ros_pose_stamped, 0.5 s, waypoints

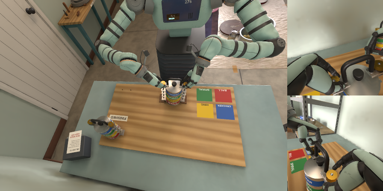R 452 -67 187, -33 47 -82, 82 57 0, 21, tips 13 16 104, 13 63 105, 5 36 62. L 450 38 181, 7 -57 -82, -99 -11 0, 4, tips 13 -27 105, 13 -51 106, 5 -37 61. Base. Camera 835 16 775, -44 -25 -86, -17 97 -19
right_pose: {position: {x: 0.4516, y: -0.0670, z: 0.1868}, orientation: {x: -0.441, y: -0.846, z: -0.138, w: 0.265}}
right_gripper: {position: 0.0209}
right_thumb: {thumb_x: 0.0126, thumb_y: 0.0162, thumb_z: 0.1044}
right_index: {index_x: 0.0127, index_y: 0.0630, index_z: 0.1054}
right_middle: {middle_x: 0.0048, middle_y: 0.0365, middle_z: 0.0623}
left_pose: {position: {x: 0.4502, y: 0.0382, z: 0.1807}, orientation: {x: 0.711, y: -0.635, z: 0.226, w: 0.200}}
left_gripper: {position: 0.0042}
left_thumb: {thumb_x: 0.0131, thumb_y: -0.0272, thumb_z: 0.1049}
left_index: {index_x: 0.0130, index_y: -0.0512, index_z: 0.1057}
left_middle: {middle_x: 0.0051, middle_y: -0.0367, middle_z: 0.0614}
base: {forward: 0.0000, left: 0.0000, turn_left: 0.000}

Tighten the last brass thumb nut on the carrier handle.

right_pose: {position: {x: 0.4525, y: -0.0736, z: 0.1831}, orientation: {x: -0.440, y: -0.846, z: -0.142, w: 0.267}}
right_gripper: {position: 0.0214}
right_thumb: {thumb_x: 0.0128, thumb_y: 0.0161, thumb_z: 0.1044}
right_index: {index_x: 0.0126, index_y: 0.0625, index_z: 0.1054}
right_middle: {middle_x: 0.0057, middle_y: 0.0365, middle_z: 0.0615}
left_pose: {position: {x: 0.4497, y: 0.0383, z: 0.1804}, orientation: {x: 0.712, y: -0.633, z: 0.227, w: 0.200}}
left_gripper: {position: 0.0174}
left_thumb: {thumb_x: 0.0126, thumb_y: -0.0165, thumb_z: 0.1046}
left_index: {index_x: 0.0122, index_y: -0.0619, index_z: 0.1054}
left_middle: {middle_x: 0.0048, middle_y: -0.0368, middle_z: 0.0611}
base: {forward: -0.0002, left: 0.0007, turn_left: 0.000}
